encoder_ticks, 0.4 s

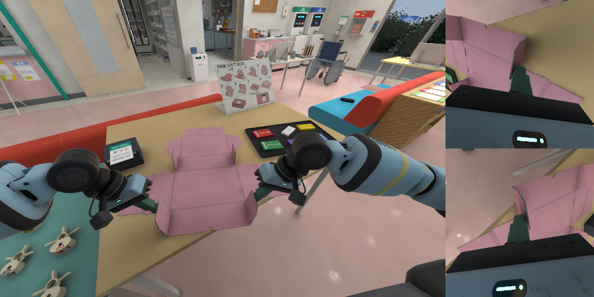R joints 96 56 -69 122 89 -71 64, 441 -155 841, 3 47 -88, 3 88 47, 0. L joints 103 53 -77 117 94 -69 59, 454 142 842, -2 -47 -88, 3 88 -47, 0. Torso joints 343. Base. Head -9 41. Camera 218 -14 1252, 74 -12 -66, -16 -99 0
3144,2683,1258,3435,3066,1240,2772,0,3225,2648,1173,3381,3116,1258,2718,0,343,0,0,2048,1940,2518

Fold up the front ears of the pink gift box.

3170,2578,1226,3420,2996,1189,2870,0,3248,2552,1143,3370,3055,1230,2816,0,343,0,0,2048,1941,2518
